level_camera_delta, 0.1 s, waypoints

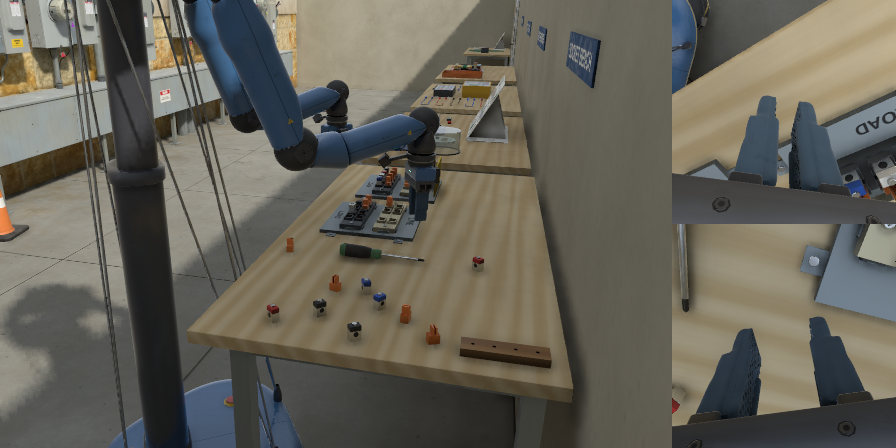R 204 473 1374, -1 100 0, -18 0 98, 38. L 4 467 1855, 0 100 1, 82 0 57, 14. Base. Camera 564, 0 34 94, 100 0 0

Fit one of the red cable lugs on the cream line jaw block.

R551503441499483500500 L500499500500501500500 B500500500
